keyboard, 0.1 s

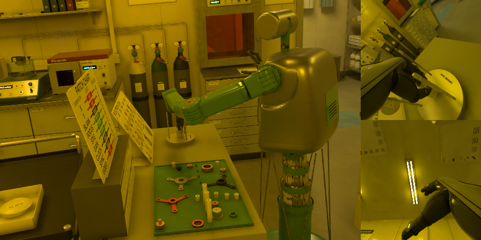R 339 354 2016, -75 -36 55, 29 -93 -21, 96, tips 15 -12 123, 21 106 124, 4 106 125. L -54 621 1778, 0 100 1, -10 1 -99, 14, tips 15 -32 124, 25 -61 125, 5 -62 125. Base. Camera 702, -2 31 95, 100 8 0

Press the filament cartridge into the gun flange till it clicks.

L> x14 middle 0 -1 1
